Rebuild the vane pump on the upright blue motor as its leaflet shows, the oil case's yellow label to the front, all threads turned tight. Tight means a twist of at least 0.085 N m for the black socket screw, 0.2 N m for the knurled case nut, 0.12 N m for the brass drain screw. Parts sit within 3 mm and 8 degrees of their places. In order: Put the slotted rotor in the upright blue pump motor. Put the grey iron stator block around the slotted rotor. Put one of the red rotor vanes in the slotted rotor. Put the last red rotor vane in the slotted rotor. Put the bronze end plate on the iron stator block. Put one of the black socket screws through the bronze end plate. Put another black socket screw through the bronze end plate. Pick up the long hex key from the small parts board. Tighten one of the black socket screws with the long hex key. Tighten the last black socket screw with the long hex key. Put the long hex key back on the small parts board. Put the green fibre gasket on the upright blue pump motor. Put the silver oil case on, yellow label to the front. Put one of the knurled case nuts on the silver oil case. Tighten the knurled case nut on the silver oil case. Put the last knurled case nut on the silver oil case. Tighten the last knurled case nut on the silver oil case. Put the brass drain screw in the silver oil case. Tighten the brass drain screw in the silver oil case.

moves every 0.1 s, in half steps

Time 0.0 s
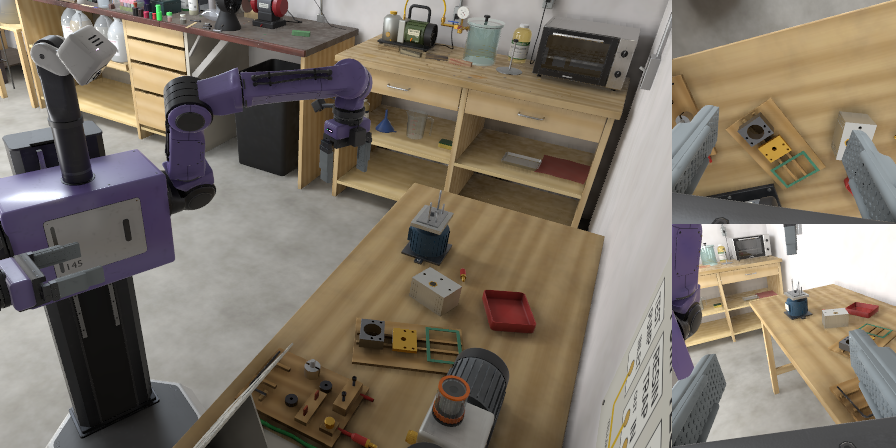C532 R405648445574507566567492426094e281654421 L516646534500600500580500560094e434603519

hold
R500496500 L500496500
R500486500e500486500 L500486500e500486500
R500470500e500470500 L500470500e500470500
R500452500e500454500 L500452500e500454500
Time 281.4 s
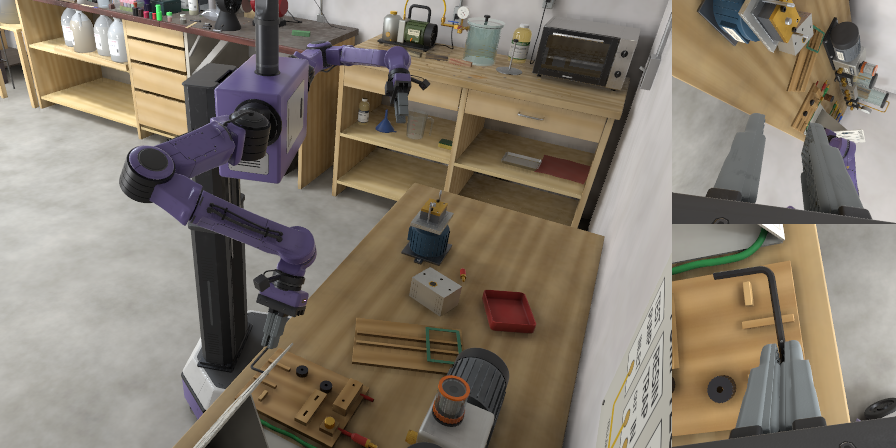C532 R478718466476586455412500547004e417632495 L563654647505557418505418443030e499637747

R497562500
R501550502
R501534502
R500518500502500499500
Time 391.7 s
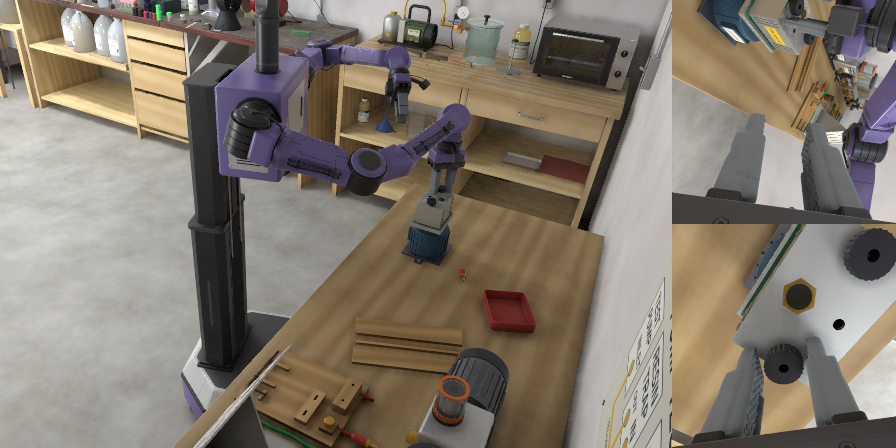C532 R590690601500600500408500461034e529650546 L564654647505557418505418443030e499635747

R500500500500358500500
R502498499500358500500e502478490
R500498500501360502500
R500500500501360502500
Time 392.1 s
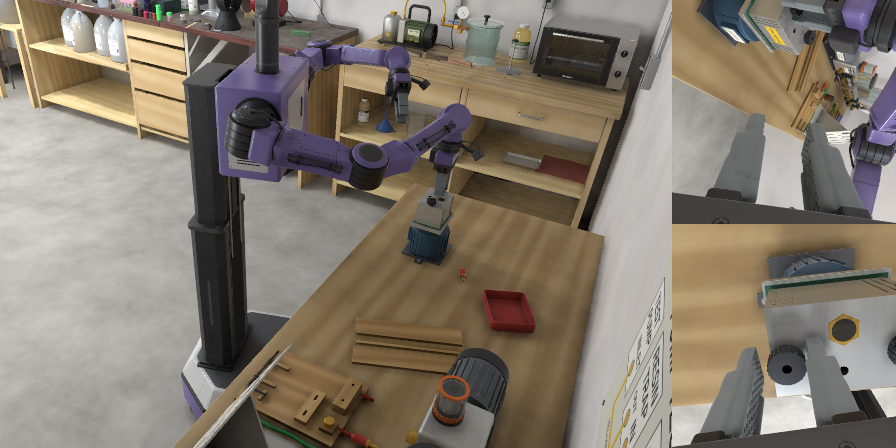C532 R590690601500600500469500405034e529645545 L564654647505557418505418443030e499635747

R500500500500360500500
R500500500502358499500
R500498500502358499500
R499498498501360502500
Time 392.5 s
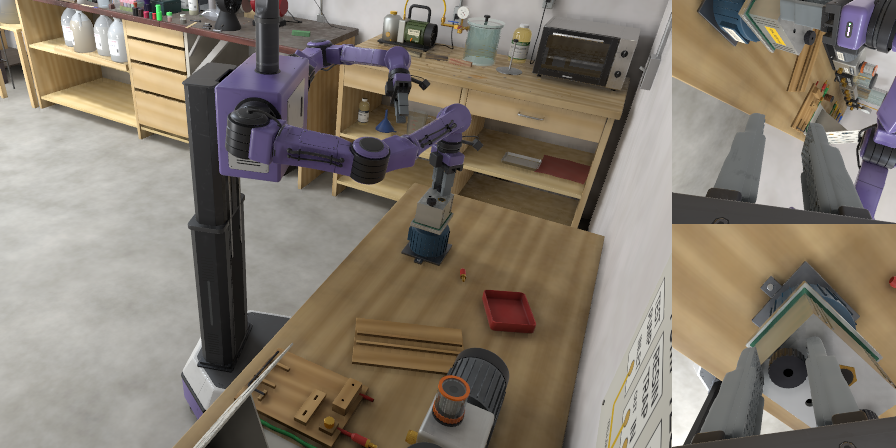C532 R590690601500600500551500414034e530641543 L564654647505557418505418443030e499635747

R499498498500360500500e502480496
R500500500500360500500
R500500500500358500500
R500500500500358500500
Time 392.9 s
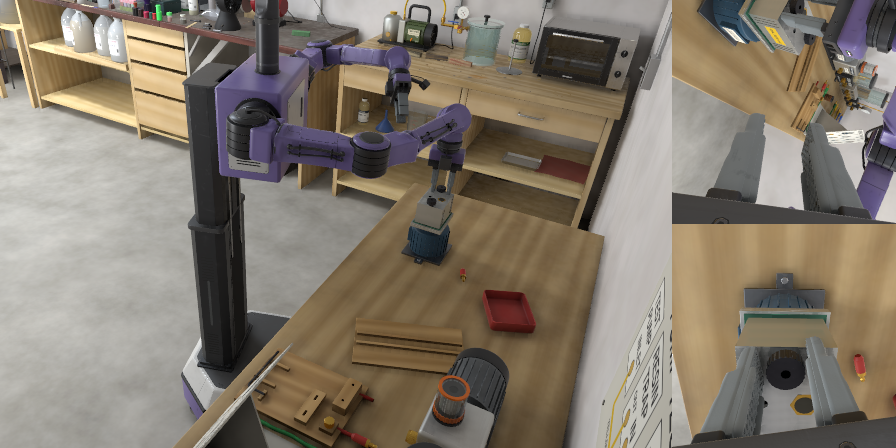C532 R590690601500600500598500482034e530637543 L564654647505557418505418443030e499636747

R500498500501358502500
R500498500501360502500e499482498
R500500500500360500500
R500500500500360500500
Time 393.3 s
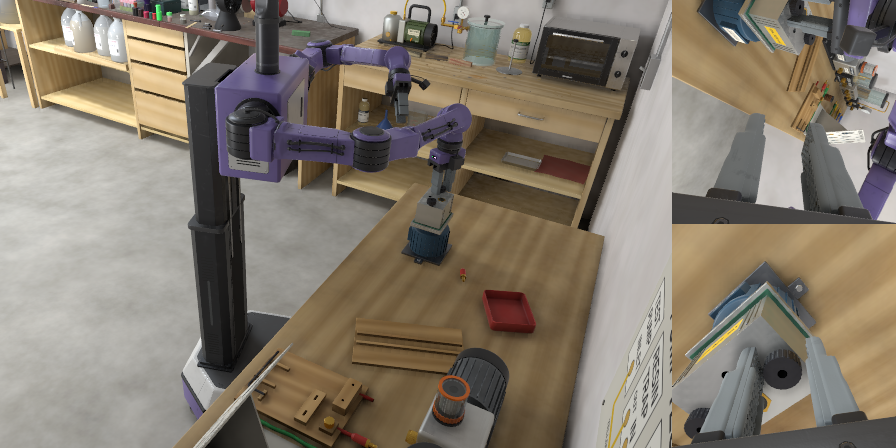C532 R590690601500600500579500562034e530633543 L564654647505557418505418443030e499636747

R500500500500358500500
R500500500500368500500
R499500498500384500500
R499500498500416500500e501494502
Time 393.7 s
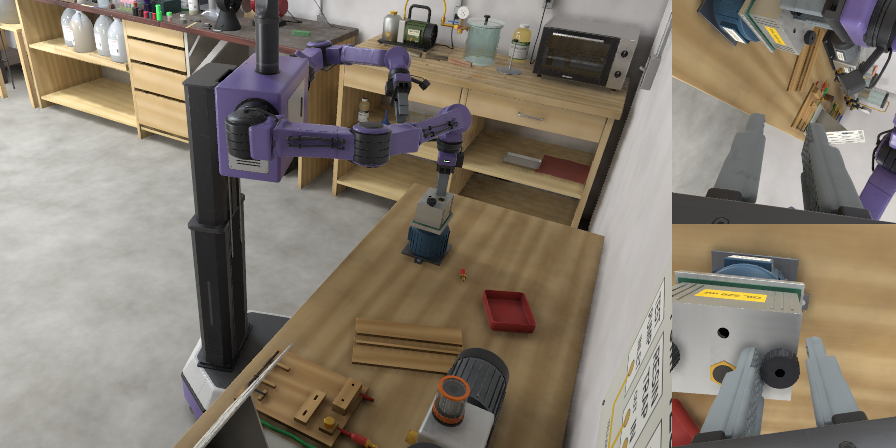C532 R590690601500600500521500598034e530630543 L564654647505557418505418443030e499636747

R499498498500452500500
hold
hold
hold
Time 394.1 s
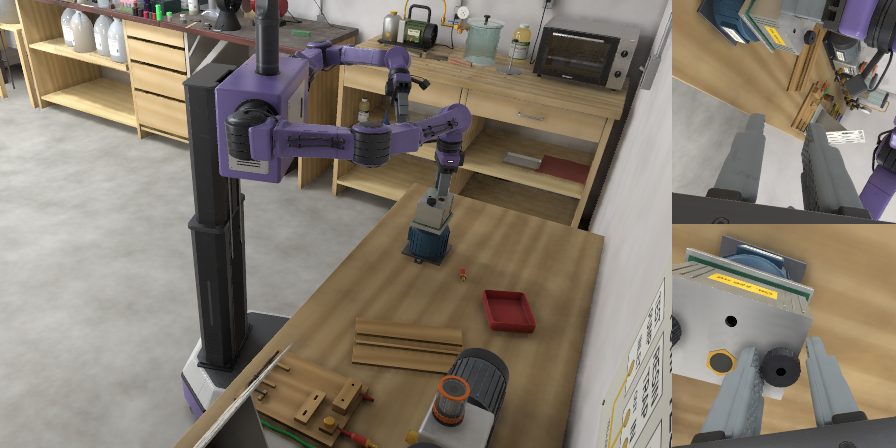C532 R590690601500600500500500600034e530630543 L564654647505557418505418443030e499636747

R500500500500500500483
hold
hold
hold
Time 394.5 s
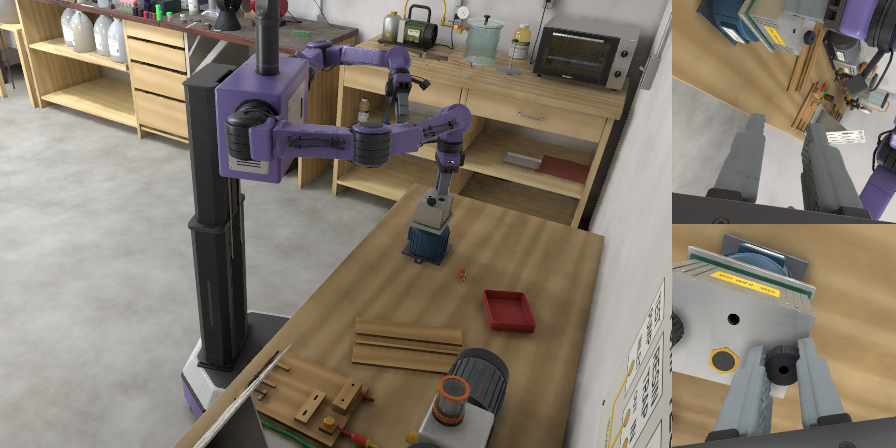C532 R591690600500600500500500600023e530630543 L564654647505557418505418443030e499636747

R498500504501506502493
R498500504501530502504
R498500504501562502500
R498500504500598500500
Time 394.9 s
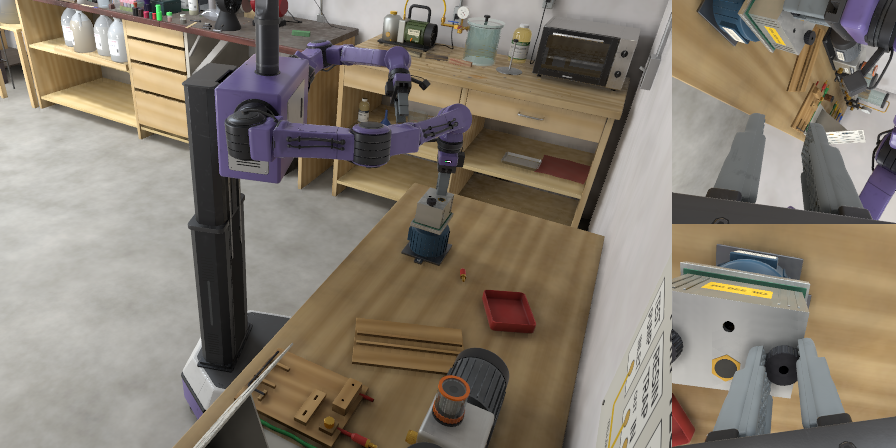C532 R591690600500600500521500598023e530630543 L564654647505557418505418443030e499636747

R498500504500624500500e502520499
R498500504500638500500
R498500504501642502500
R498500504500642500500
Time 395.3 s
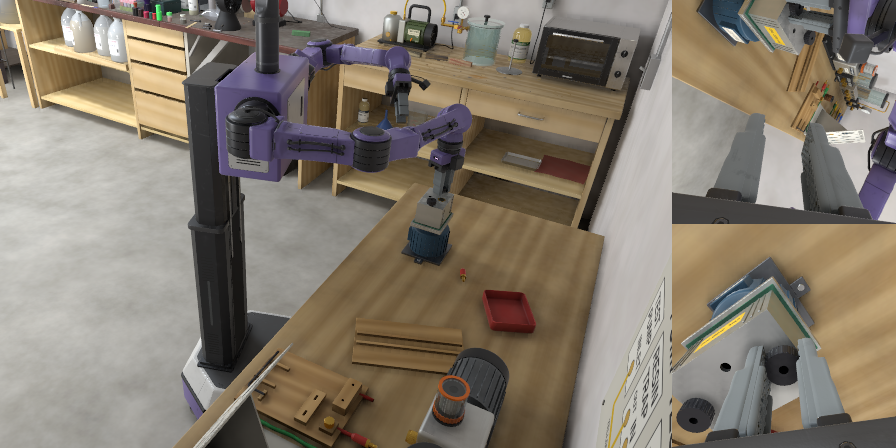C532 R591690600500600500585500552023e530633542 L563654647505557418505418443030e499635747

R500500506500642500500
R500500506500642500500
R500500506502642499500e500528503
R500500506502642499500 Le500504500
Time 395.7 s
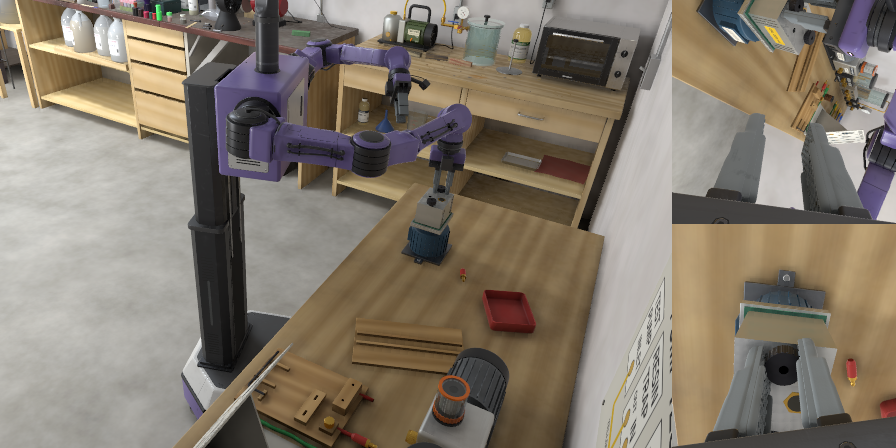C532 R590690600500600499596500471023e530636543 L563654647505557418505418443030e498635747

R500500506502642499500
R500500506502644499500
R500500506500644500500
R500500506500642500500
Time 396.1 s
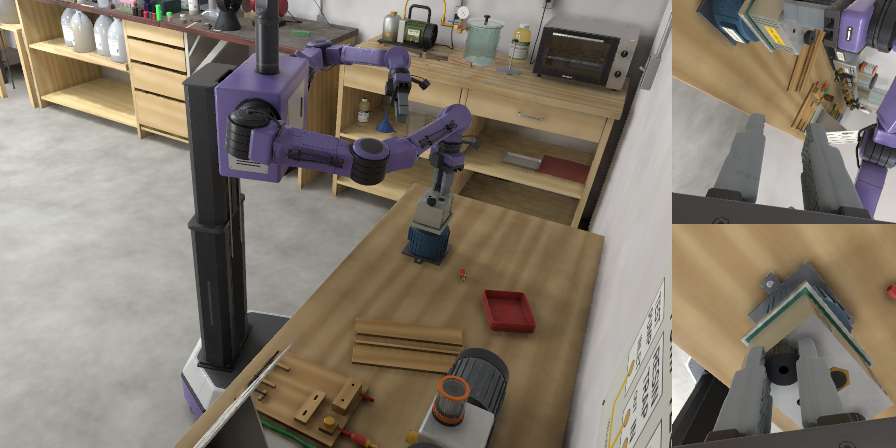C532 R590690600499600500541500409023e530641543 L563654647505557418505418443030e499636747

R501500504500642500500
R501500504500642500500
R501500504500642500500
R501500504500642500500
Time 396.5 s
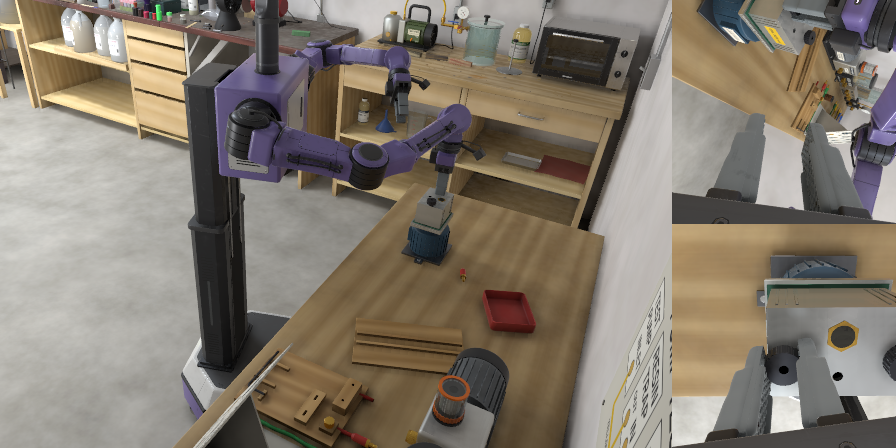C532 R590690601499600500469500405023e529645544 L563654647505557418505418443030e499636747

R501500504500642500500
R501500504500644500500
R501500504500644500500e494532515
R500500503500644500500
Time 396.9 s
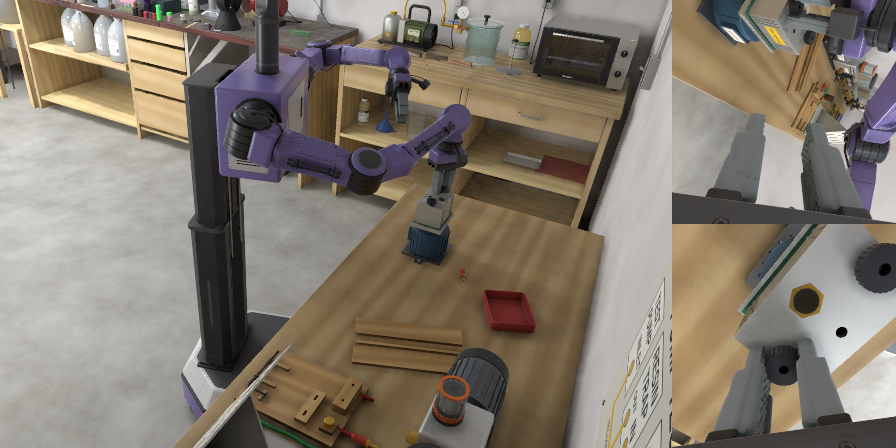C532 R590690601500600500408500461023e529649545 L563654647505557418505418443030e499636747

R500500503500642500500
R500500503500642500500
R500500503500640500500
R500500503500626500500
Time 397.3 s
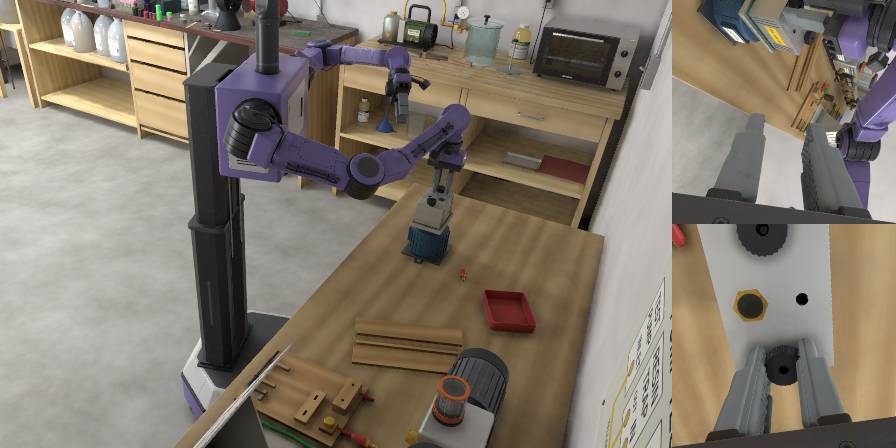C532 R590690601500600500414500552023e528654548 L564654647505557418505418443030e499636747

R500500503500606500500
R498500504500568500500
R498500504500534500511
hold
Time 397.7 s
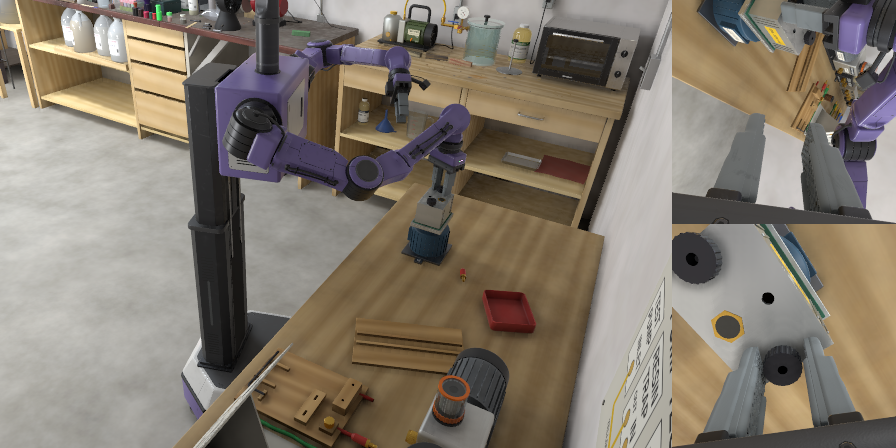C532 R590690601500600500440500580034e527656550 L564654647505557418505418443030e499636747

hold
hold
R500500497500496500500
R500500497500470500500
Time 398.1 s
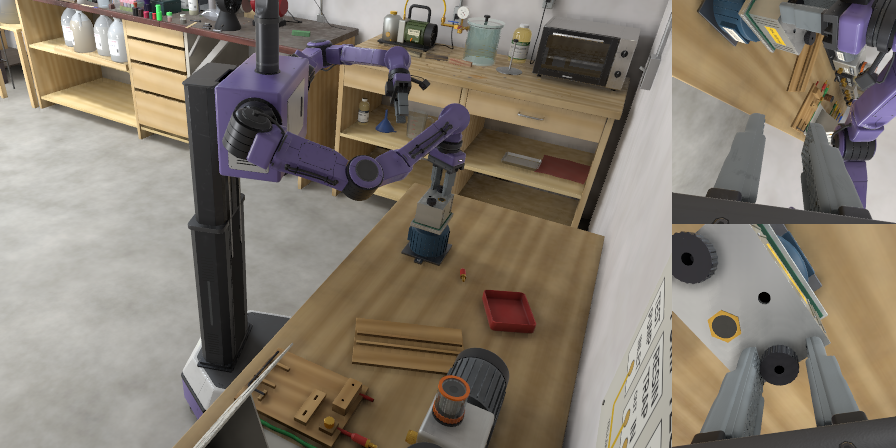C532 R590690601500600500439500579034e527656550 L564654647505557418505418443030e499636747

R502500499500438500500
R500500500500400500500
R500500500500378500500e504484489
R500500500500364500500
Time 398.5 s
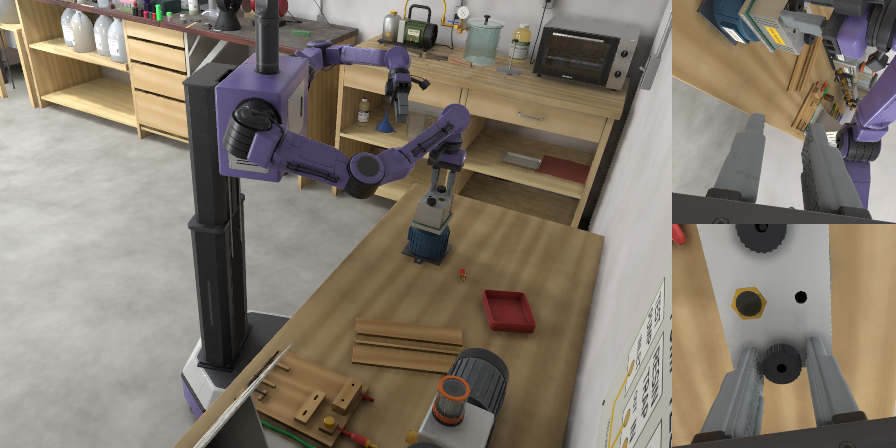C532 R590690601500600500405500532034e528653548 L563654647505557418505418443030e499636747

R500500500500360500500
R499500498500358500500
R499500498501360502500
R499500498501360502500
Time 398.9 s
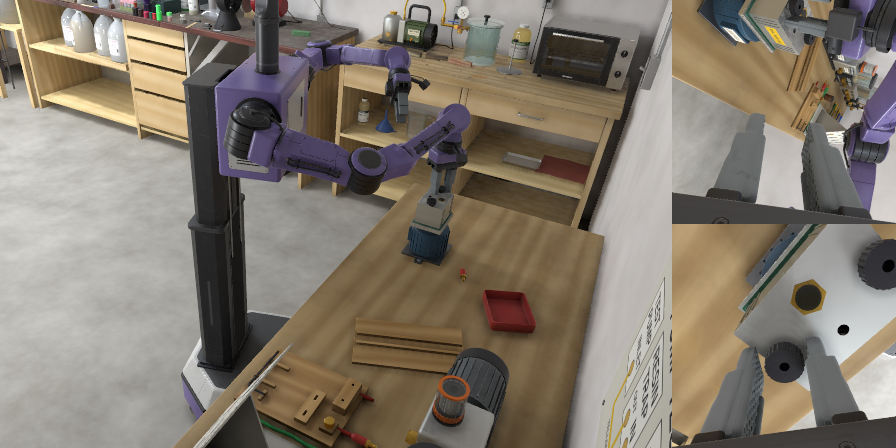C532 R590690601500600500409500459034e529649546 L563654647505557418505418443030e499636747

R500500497501360502500
R500500500500358500500
R500500500502358499500
R500500500502358499500e504478492
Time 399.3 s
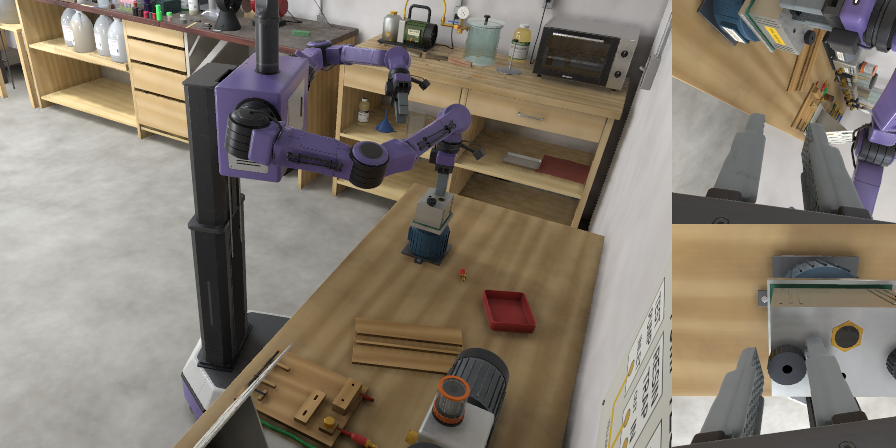C532 R590690601500600500481500402034e530644544 L563654647505557418505418443030e499636747

R500500500500360500500
R500500500500360500500
R500500500500360500500
R499500498501358502500e500484497
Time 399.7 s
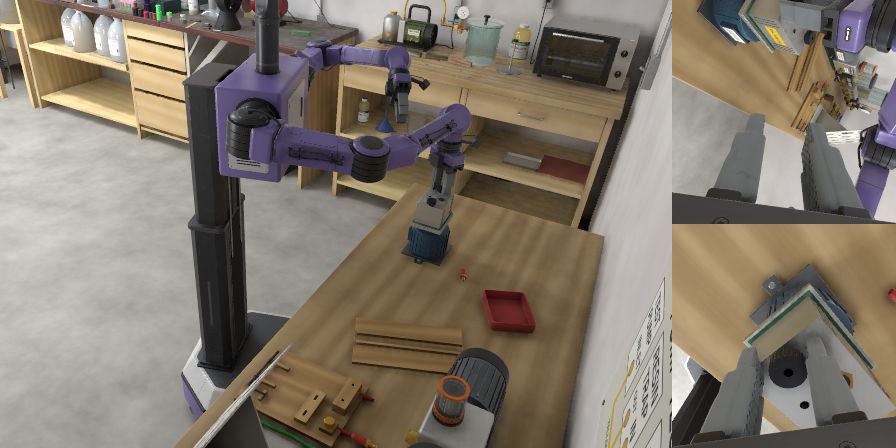C532 R590690601500600500560500420034e530640543 L564654647505557418505418443030e499636747

R499500498500358500500
R499500498500358500500
R500500500500360500500
R500500500500360500500
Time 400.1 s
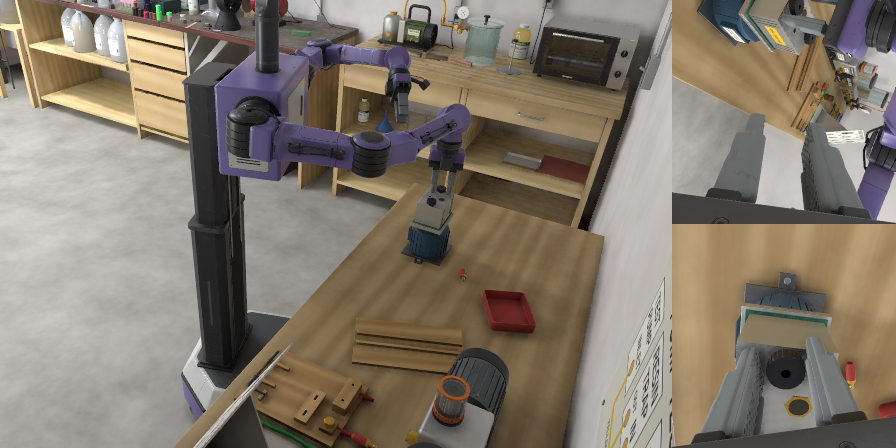C532 R590690601500600500600500493034e530636543 L563654647505557418505418443030e498635747

R500500500501360502500
R502500499500358500500
R500500497500358500500e500486500
R500500500500358500500
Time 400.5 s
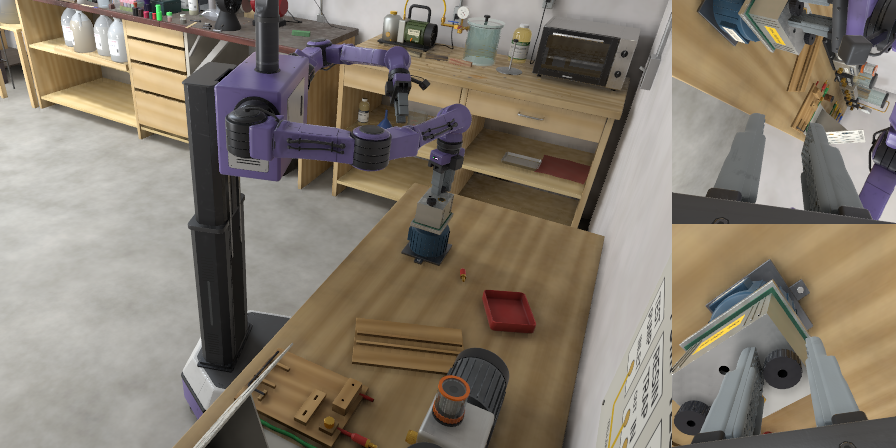C532 R590690601500600500571500570034e530632543 L563654647505557418505418443030e498635747

R500500500500362500500
R500500500500376500500
R500500500500396500500
R500500500500434500500
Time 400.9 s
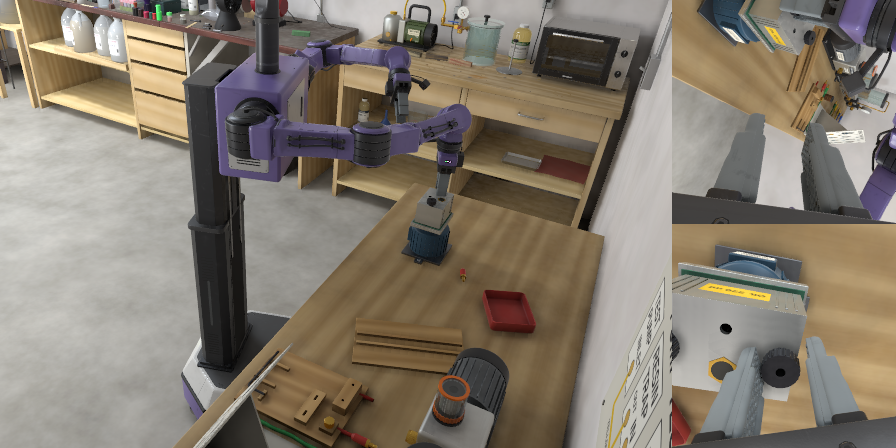C532 R590690601500600500513500599034e530630543 L564654647505557418505418443030e499635747

R500500500500468500500
hold
hold
hold
R500500500500500500483
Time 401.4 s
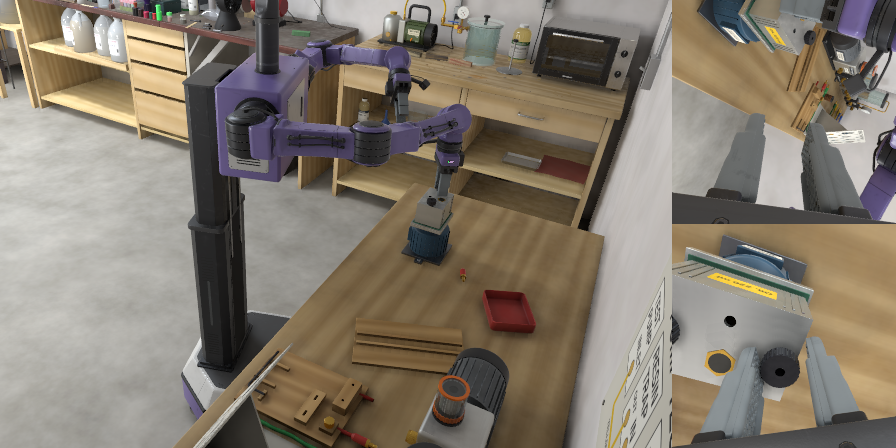C532 R590690601500600500499500600034e530630543 L564654647505557418505418443030e499635747

hold
hold
R498500504
R498500504500516500500
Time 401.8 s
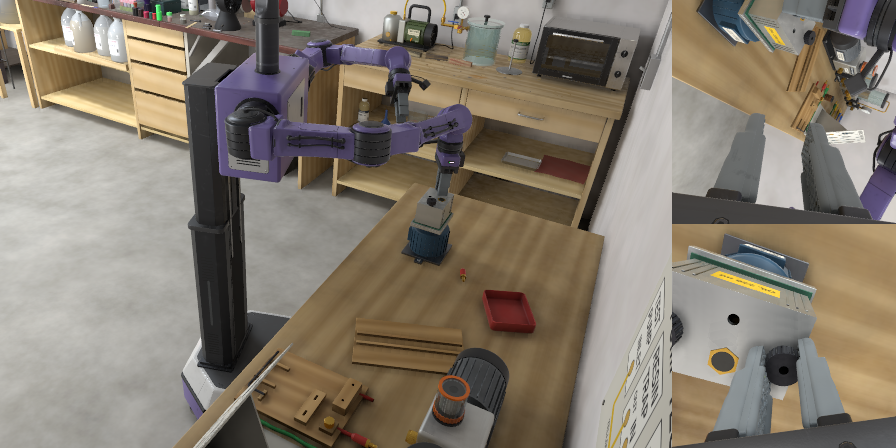C532 R591690600500600500499500600023e530629543 L564654647505557418505418443030e499635747

R498500504500546500493
R498500504500582500504
R498500504500612500500e502520499
R498500504500632500500
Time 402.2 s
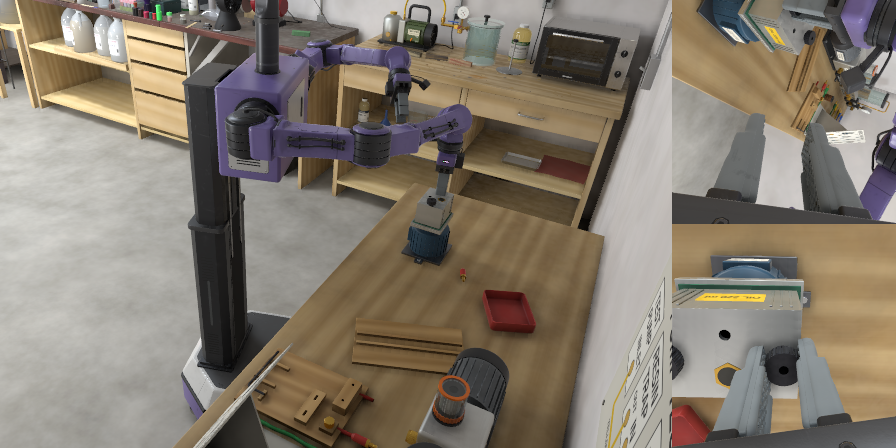C532 R591690600500600500537500593023e530631543 L564654647505557418505418443030e499635747

R498500504500640500500
R498500504500642500500
R500500506500642500500
R500500506500644500500
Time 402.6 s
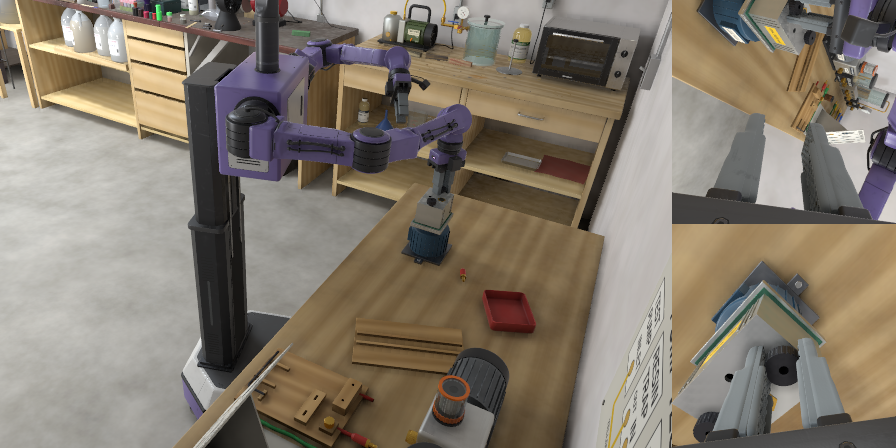C532 R590690600500600500594500534023e530634542 L563654647505557418505418443030e498635747

R500500506500644500500
R500500506500642500500e497526500
R500500506500642500500
R500500506502642499500
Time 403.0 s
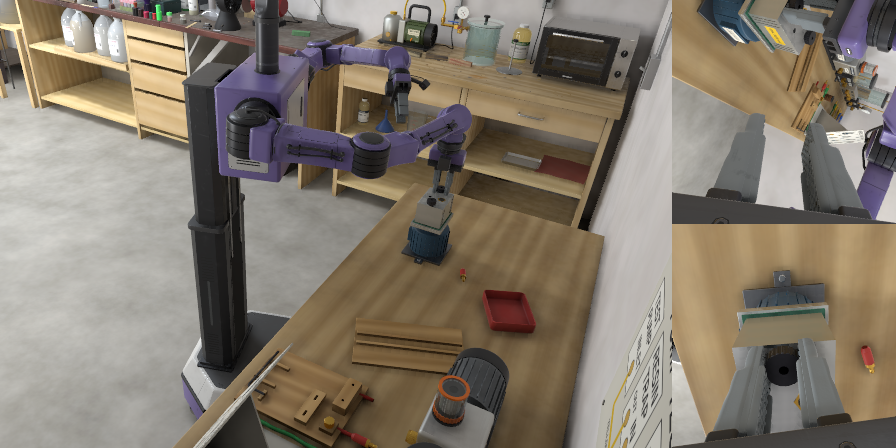C532 R590690600499600500588500452023e530638543 L563654647505557418505418443030e499636747

R500500506502644499500
R500500506502642499500
R500500506500642500500e496532508
R501500504500642500500
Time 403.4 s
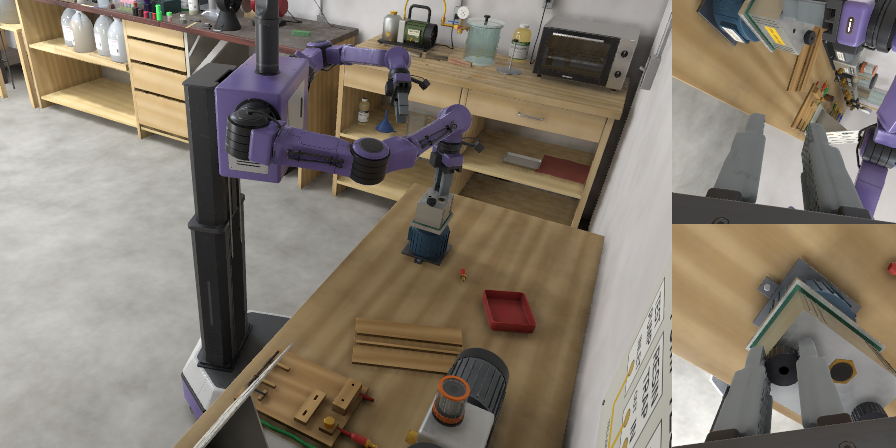C532 R590690600500600500522500402023e530641543 L564654647505557418505418443030e499636747

R501500504500644500500
R501500504500644500500
R501500504500644500500
R501500504500642500500
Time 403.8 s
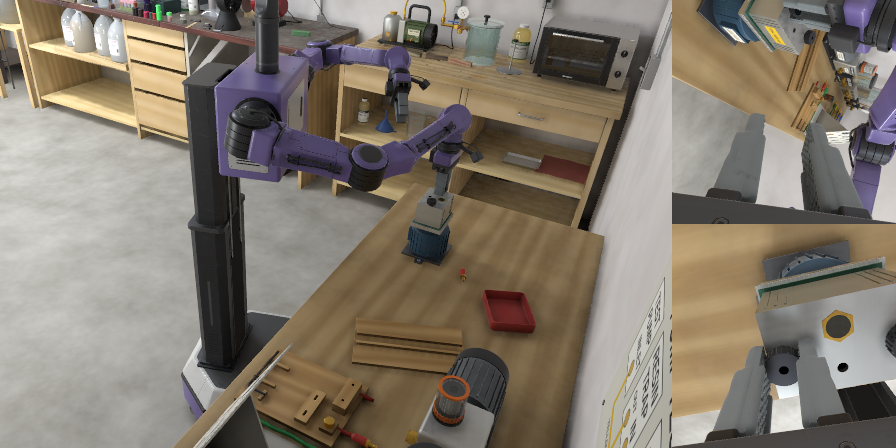C532 R590690601500600500450500414023e529646545 L563654647505557418505418443030e499635747

R501500504500642500500
R501500504500642500500
R500500503500644500500
R500500503500644500500e494532518
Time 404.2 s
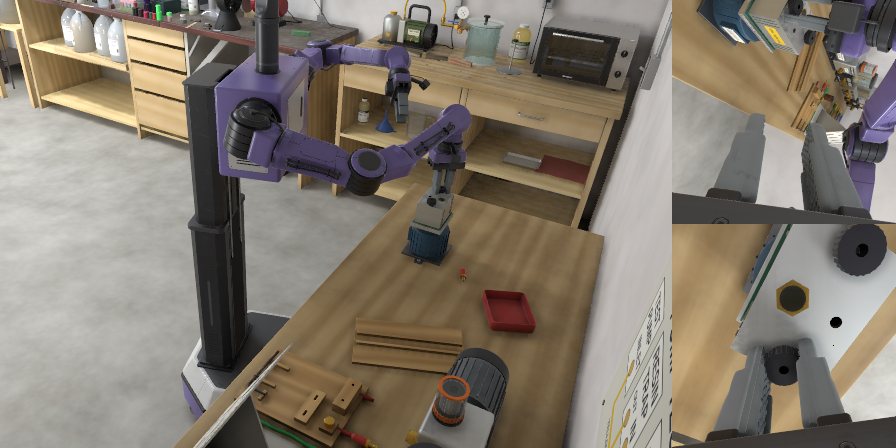C532 R590690601500600500402500480023e529650546 L563654647505557418505418443030e499635747

R500502503500642500500
R500502503500634500500
R500502503500618500500
R500502503500588500500
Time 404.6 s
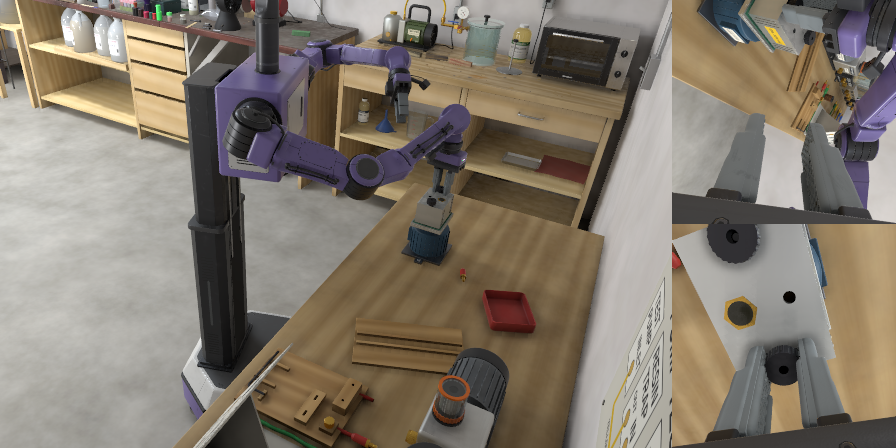C532 R591690601500600500424500565023e528655549 L564654647505557418505418443030e499635747

R498502504500550500500
R498502504500520500511
hold
R500502500
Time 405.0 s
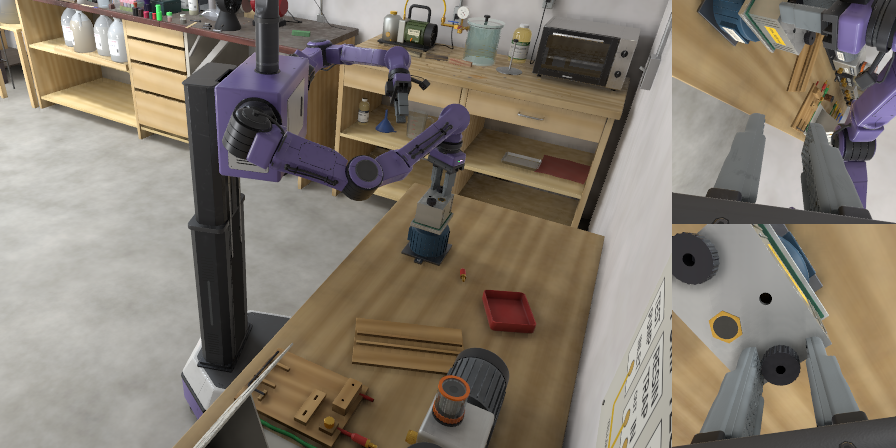C532 R590690601500600500440500580034e527656550 L563654647505557418505418443030e499635747

hold
R502502499500484500500
R502502499500456500500
R500502500500418500500
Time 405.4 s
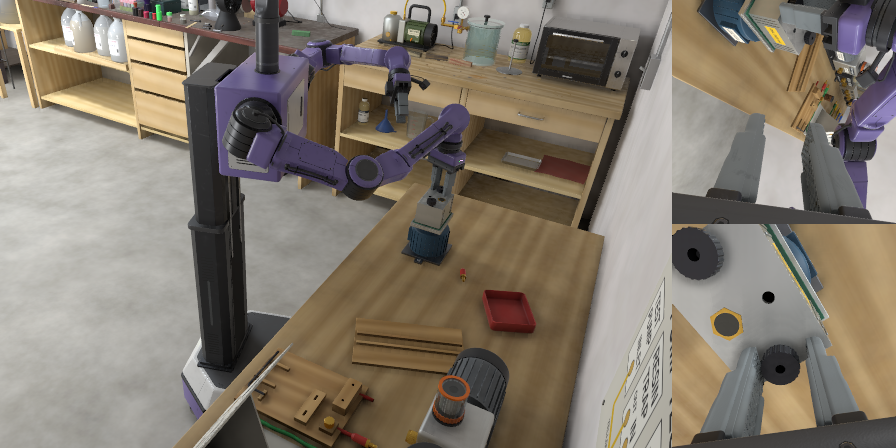C532 R590690601500600500433500574034e527655550 L563654647505557418505418443030e498635747

R499502498500388500500
R499502498500368500500
R499502496500360500500
R499502496500360500500
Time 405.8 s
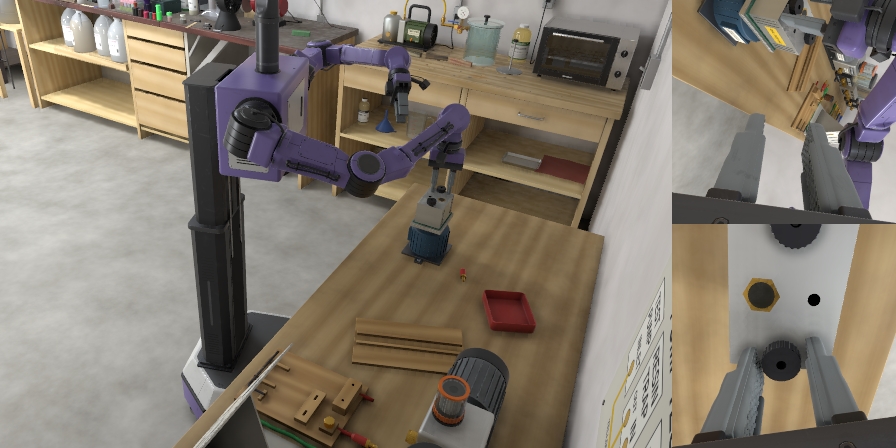C532 R590690602500600500401500511034e528651547 L563654647505557418505418443030e498635747

R500502497500360500500
R500502497501360502500e502482490
R500502497500358500500
R500502497500358500500
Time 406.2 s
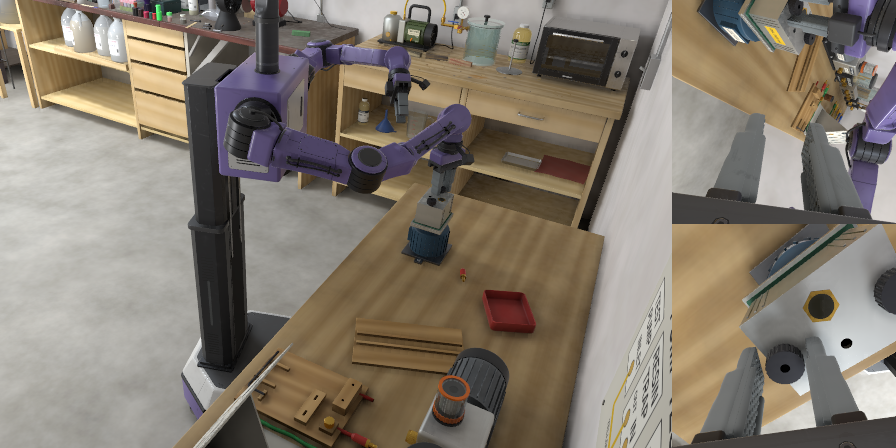C532 R590690601499600500426500433034e529647545 L563654647505557418505418443030e499635747

R501502502500358500500
R501502502500358500500
R501502502500358500500
R502502499502358499500
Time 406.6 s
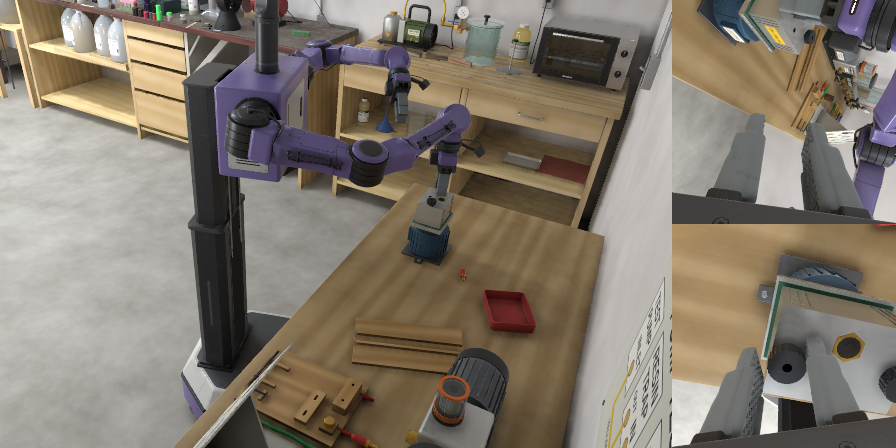C532 R590690601500600500502500400035e530642544 L563654647505557418505418443030e499635747

R500502497501360502500
R499502496501360502500e500482494
R499502498500358500500
R500502500500358500500
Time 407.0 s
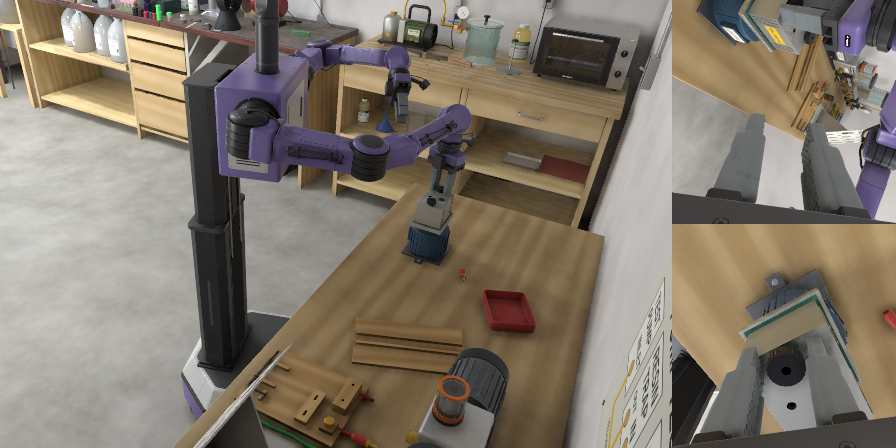C532 R590690601500600500568500427034e530639543 L563654647505557418505418443030e499636747

R503502503500358500500
R501502502500358500500
R500502500500358500500
R499502498500358500500e500486500
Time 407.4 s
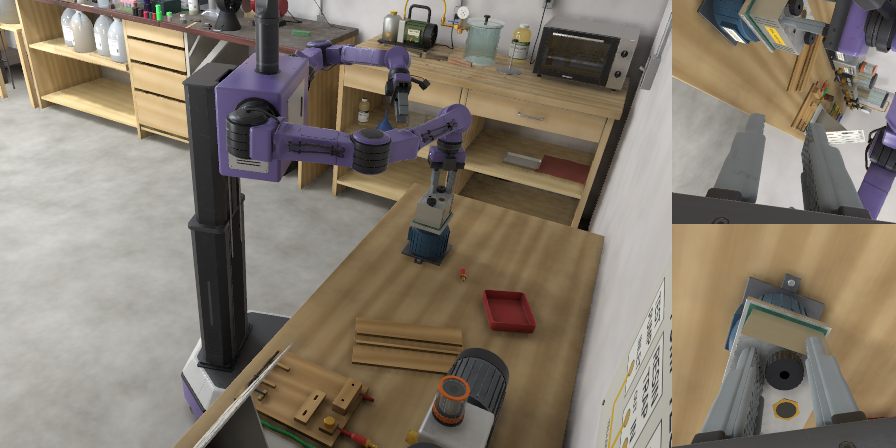C532 R590690601500600500599500515034e530634543 L563654647505557418505418443030e499636747

R500502497500360500500
R500502500501358502500
R502502499500358500500
R502502499500366500500
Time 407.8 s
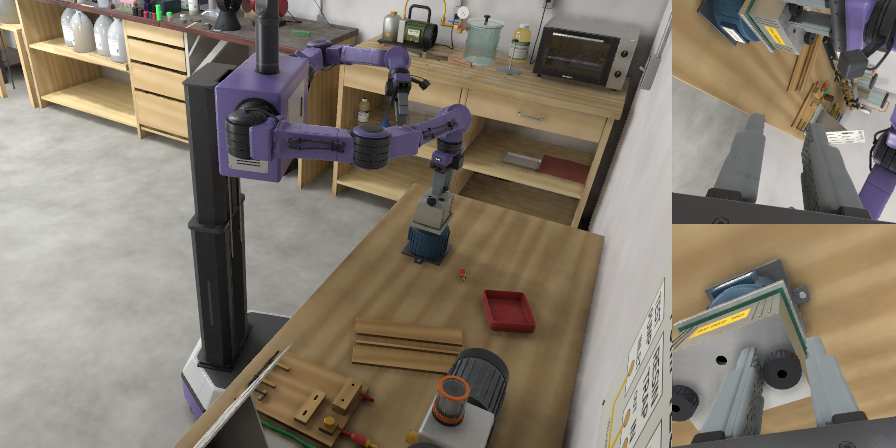C532 R590690601500600500554500584034e530631543 L563654647505557418505418443030e499636747

R502502499500384500500
R502502499500414500500
R503502500500452500500
hold
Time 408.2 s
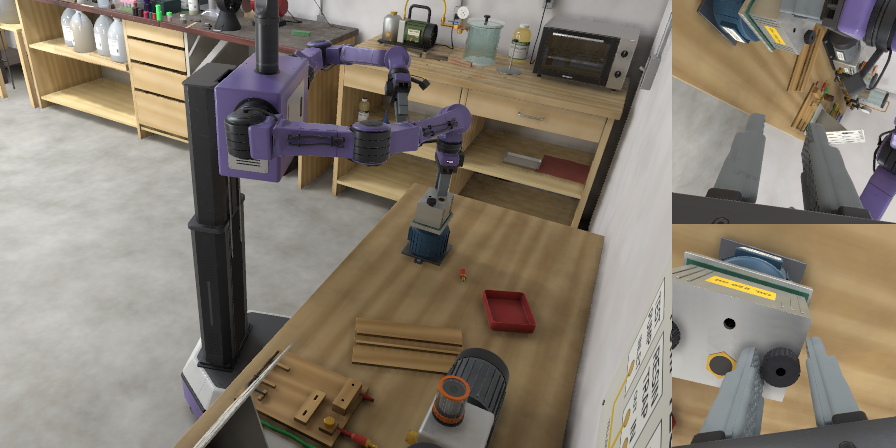C532 R590690601500600500500500600034e530629543 L563654647505557418505418443030e499636747

R500502500
hold
hold
R499502498500502500466
hold
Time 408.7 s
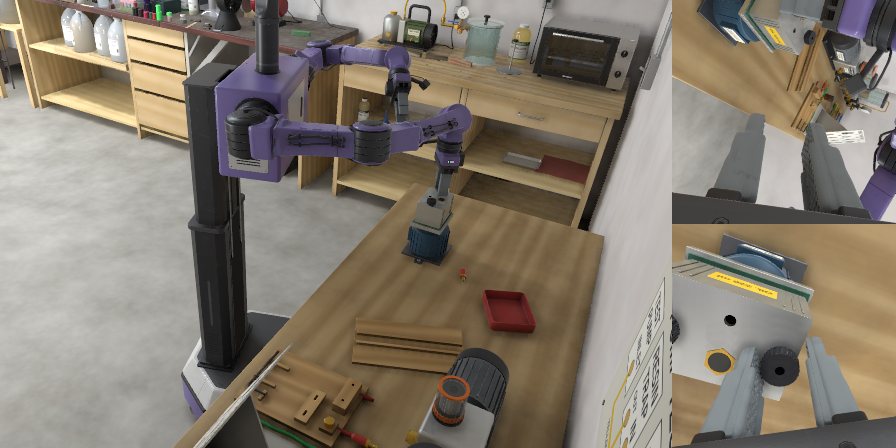C532 R590690601500600500498500600029e530629543 L563654647505557418505418443030e499636747

hold
hold
R497502505501516502500
R497502505501544502500
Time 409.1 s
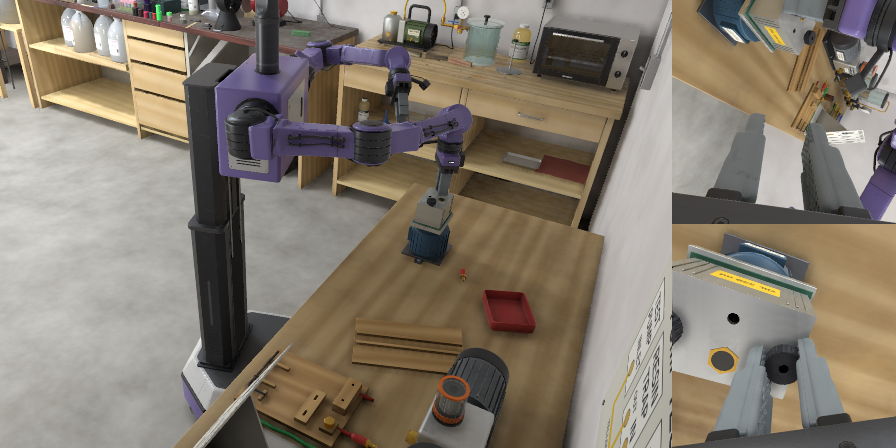C532 R591690600500600500500500600023e530629543 L564654647505557418505418443030e499636747

R497502505501578502500e501516502
R497502505501606502500
R497502505501624502500
R497502505500634500500
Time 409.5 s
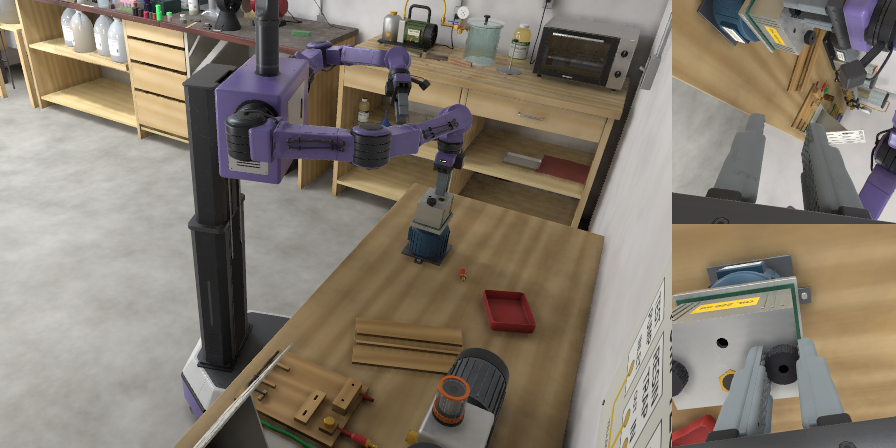C532 R591690600500600500552500585023e530631543 L564654647505557418505418443030e499636747

R497502505500636500500e502522499
R498502507500636500500
R498502507500636500500
R498502507502636499500
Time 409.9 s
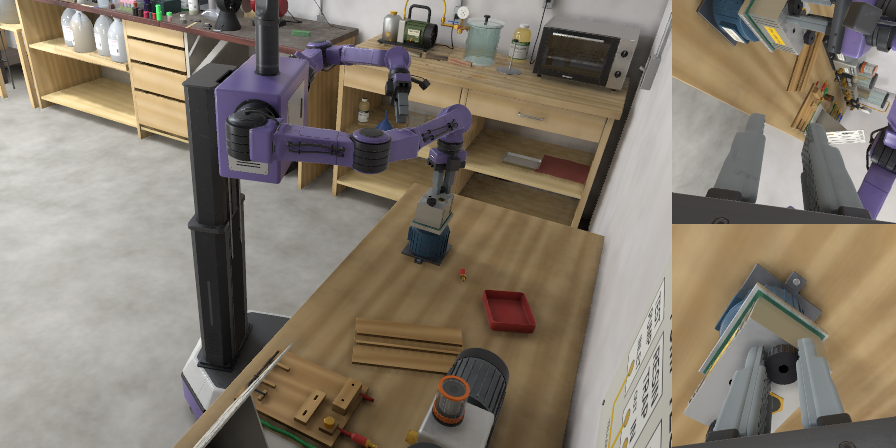C532 R590690600500600499598500522023e530634543 L563654647505557418505418443030e499636747

R498502507502636499500
R500502506502636499500e500524500
R501502507502636499500
R501502507502636499500
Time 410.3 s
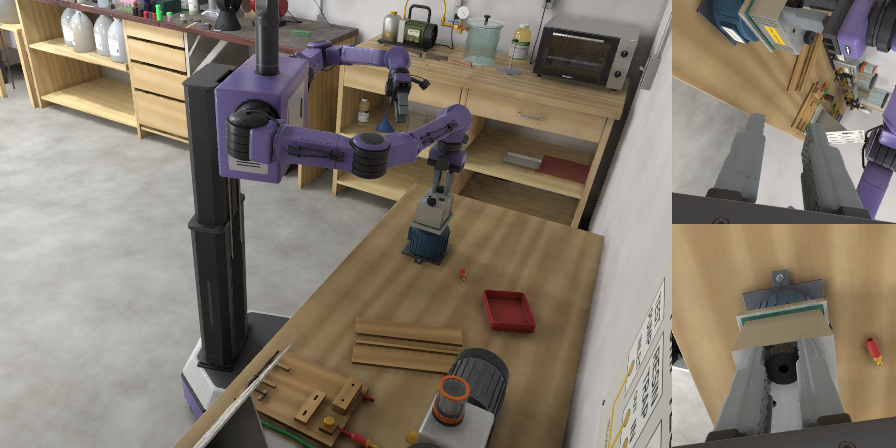C532 R590690600500600499583500444023e530637543 L563654647505557418505418443030e499636747

R501502507502636499500
R501502507502636499500e498528504
R502502506500636500500
R502502506500636500500
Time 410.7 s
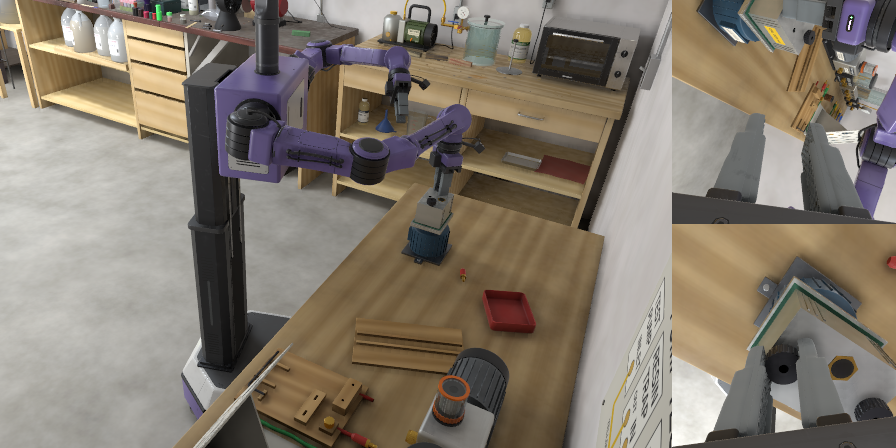C532 R590690600499600500518500402023e530641543 L563654647505557418505418443030e499636747

R501502504500636500500
R501502504500636500500e496528508
R501502504500628500500
R501502504500612500500
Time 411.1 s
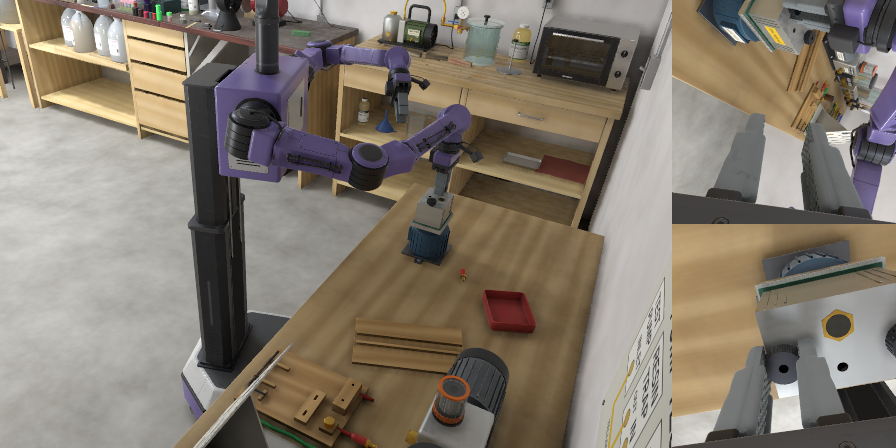C532 R590690601500600500442500418023e529646544 L563654647505557418505418443030e499635747

R501502504500594500500
R501502504500576500500
R500502503500564500500
R500502503500556500500
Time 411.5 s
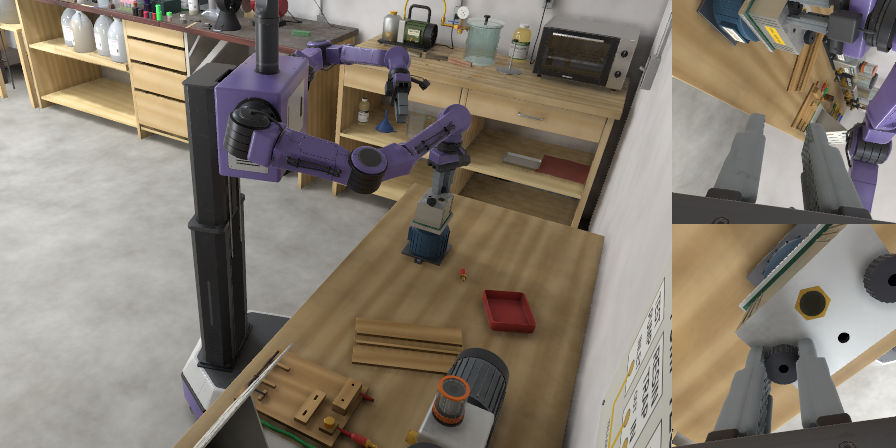C532 R590690601500600500412500452023e529648545 L563654647505557418505418443030e499635747

R500502503500544500500
hold
hold
hold
